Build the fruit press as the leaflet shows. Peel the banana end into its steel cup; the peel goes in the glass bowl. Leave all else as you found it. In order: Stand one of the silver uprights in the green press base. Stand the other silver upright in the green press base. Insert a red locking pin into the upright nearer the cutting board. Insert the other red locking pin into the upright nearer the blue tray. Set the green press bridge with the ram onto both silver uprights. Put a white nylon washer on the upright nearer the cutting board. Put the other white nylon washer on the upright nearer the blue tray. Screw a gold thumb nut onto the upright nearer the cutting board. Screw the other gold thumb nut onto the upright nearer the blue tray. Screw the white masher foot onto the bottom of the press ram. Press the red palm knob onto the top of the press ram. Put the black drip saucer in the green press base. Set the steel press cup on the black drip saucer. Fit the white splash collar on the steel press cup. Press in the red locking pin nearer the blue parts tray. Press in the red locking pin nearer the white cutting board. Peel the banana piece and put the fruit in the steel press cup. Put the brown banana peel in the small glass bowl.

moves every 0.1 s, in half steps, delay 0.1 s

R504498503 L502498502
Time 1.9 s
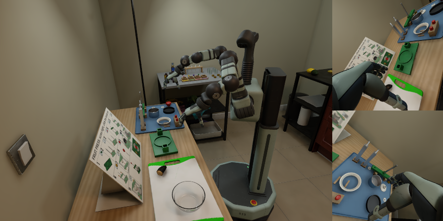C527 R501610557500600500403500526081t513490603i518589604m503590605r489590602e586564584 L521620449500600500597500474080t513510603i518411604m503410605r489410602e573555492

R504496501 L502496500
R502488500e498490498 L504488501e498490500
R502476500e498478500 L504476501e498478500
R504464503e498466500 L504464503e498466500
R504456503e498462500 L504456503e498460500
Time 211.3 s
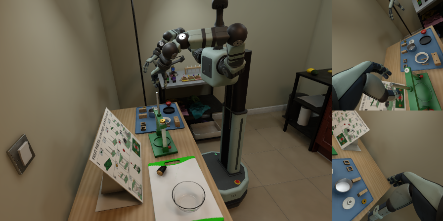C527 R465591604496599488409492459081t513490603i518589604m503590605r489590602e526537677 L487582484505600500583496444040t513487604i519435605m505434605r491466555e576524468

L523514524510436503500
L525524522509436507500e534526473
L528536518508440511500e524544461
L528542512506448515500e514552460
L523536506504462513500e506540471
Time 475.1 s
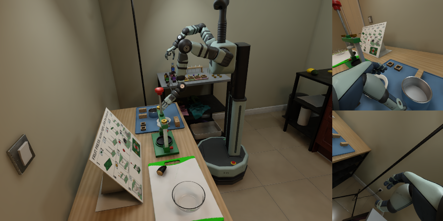C527 R502592706493599490401492489040t512513604i520566605m506566605r492534555e583536756 L476648564431570519530504595080t512513601i518407601m504405602r490404599e526551577

L424510535515494519500
L446508522510496514500
L476504509505498507500
hold
hold
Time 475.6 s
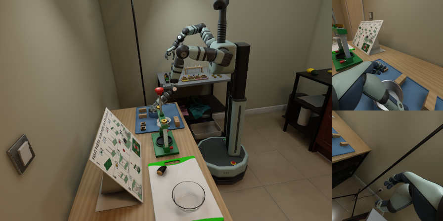C527 R502592706493599490401492489040t512513604i520566605m506566605r492534555e583536756 L464650570424562521527500596080t513516600i518405601m504404602r490404599e524557579

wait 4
L502498500
hold
hold
L504520503
L505542505
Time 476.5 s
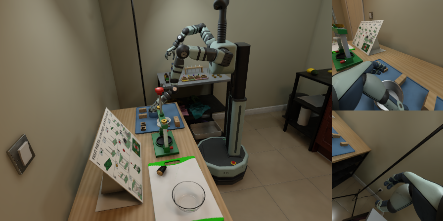C527 R502592706493599490401492489040t512513604i520566605m506566605r492534555e583536756 L464650570424562521527500596080t513516600i518405601m504404602r490404599e524558579

L505546505500500502500
L504534503
L502526500
L502522498
L502514498
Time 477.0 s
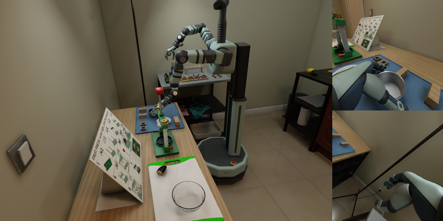C527 R502592706493599490401492489040t512513604i520566605m506566605r492534555e583536756 L464660571424561521527500596080t513516600i518405601m504404602r490404599e522567581

hold
hold
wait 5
Lt500497502i500503502m500503502r500503502
Lt500495503i500505503m500504503r500505503
Li500506503m500504503
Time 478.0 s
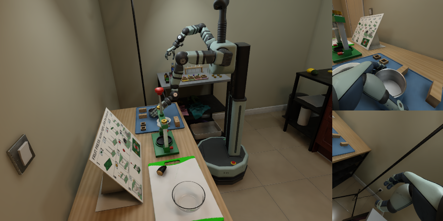C527 R502592706493599490401492489040t512513604i520566605m506566605r492534555e583536756 L464661571424561521527500596080t513514602i518407602m504406603r490406600e522568581

Lt500494502i500506503m500505502r500505502
Lt500497501i500505502m500506501r500505501
L502500498t500499500i500499500m500506500r500505500
L502500498t500501500r500505500
Lm500506500r500505500
Lm500506501r500505500
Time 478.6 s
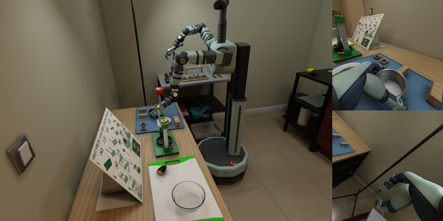C527 R502592706493599490401492489040t512513604i520566605m506566605r492534555e583536756 L464661570424561521527500596080t513513603i518409604m504415605r490416602e522568581

Lm500506500r500505500
Lt500492502i500505501m500501500r500502500
Lt500483504i500509503m500503500r500502500
Lt500474505i500513504m500506501r500503501
Lt499475504i499513504m500508501r500505501
Lt499477503m500508500
